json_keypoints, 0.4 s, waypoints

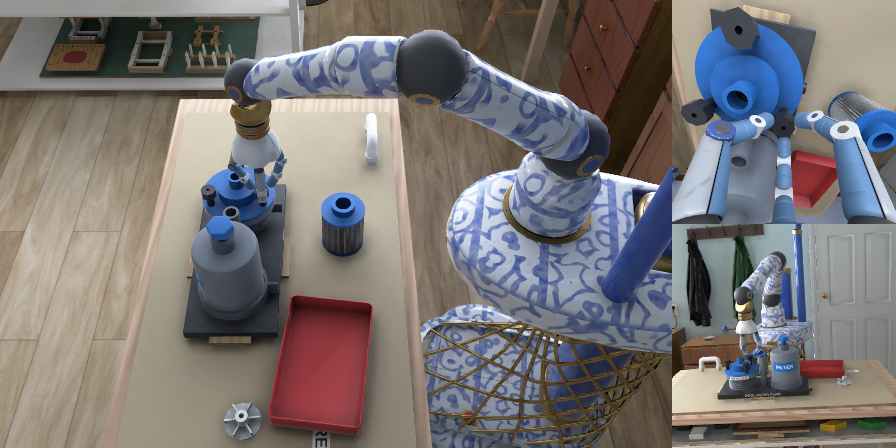R 594 57 962, 0 1 -100, -99 12 0, 28, tips 0 -22 147, 19 11 147, -19 11 147. Base. Camera 268 817 1874, 14 -60 -78, -97 -23 0
{"arm": {"points": [593.4, 56.2, 1082.2, 617.6, 54.1, 962.3, 569.7, 59.9, 962.2], "thumb": [0.0, -21.8, 146.8], "index": [19.1, 11.3, 146.7], "middle": [-19.4, 11.1, 147.3]}, "base": [0.0, 0.0, 0.000]}

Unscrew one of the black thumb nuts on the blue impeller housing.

{"arm": {"points": [593.5, 56.3, 1082.3, 620.7, 53.9, 962.3, 566.9, 60.4, 962.2], "thumb": [0.0, -26.1, 146.8], "index": [21.2, 12.7, 146.7], "middle": [-21.7, 12.8, 146.5]}}
